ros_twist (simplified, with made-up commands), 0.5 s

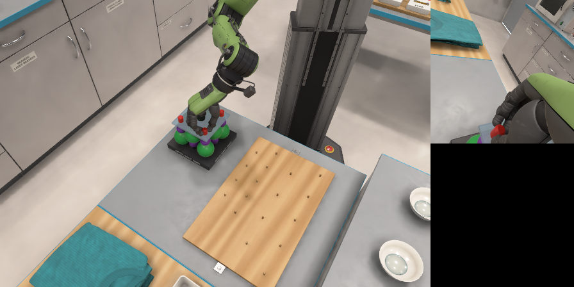R 415 -401 125, 9 3 -100, 32 -95 0, 10, tips 14 35 125, 24 60 125, 7 59 125, -10 41 62. Base. Camera 1029 -322 843, -62 -5 -79, -8 100 0

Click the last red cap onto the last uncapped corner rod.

twist: {linear: {x: -0.002, y: 0.002, z: -0.017}, angular: {x: -0.01, y: 0.01, z: 0.08}}
gripper: {position: 0.000}
thumb: {thumb_x: 0.004, thumb_y: 0.019, thumb_z: -0.006}
index: {index_x: -0.002, index_y: -0.012, index_z: -0.004}
middle: {middle_x: -0.002, middle_y: -0.010, middle_z: -0.004}
ring: {ring_x: 0.000, ring_y: 0.002, ring_z: -0.009}
cmd_vel: {linear: {x: 0.000, y: 0.000}, angular: {z: 0.000}}
